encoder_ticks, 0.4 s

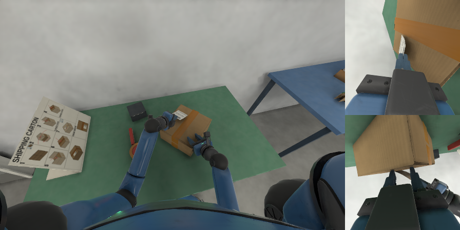R joints 0 -28 131 23 -48 154, 440 -149 148, 80 30 -52, -35 94 0, 40. L joints -24 7 110 14 -64 -106, 566 -53 188, 63 -52 -58, -44 37 -82, 0. Torso joints 681. Base. Camera 103 -5 819, 61 -5 -79, -7 -100 0
2046,1733,3538,2311,1497,3795,40,1777,2124,3298,2210,1324,844,0,681,0,0,2048

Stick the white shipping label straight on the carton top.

2045,1735,3529,2308,1492,3796,40,1783,2086,3275,2224,1380,820,0,680,0,0,2048
